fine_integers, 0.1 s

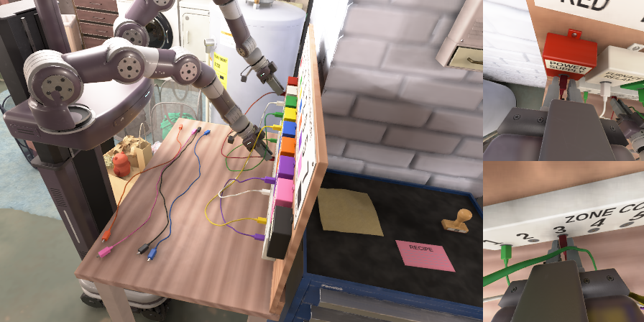R 577 162 88, 71 0 -71, 0 -100 0, 16. L 579 403 254, 71 0 -71, 0 -100 0, 19. Base. Camera 566 -735 769, -8 77 -63, 98 17 8
57739,16183,8807,29003,-9,12010,1575,57946,40263,25358,29018,-40,12025,1938,0,0,0

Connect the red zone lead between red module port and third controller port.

57671,16190,8767,28990,-48,11992,3025,57798,40217,25431,29017,-36,12005,3040,-18,-3,1
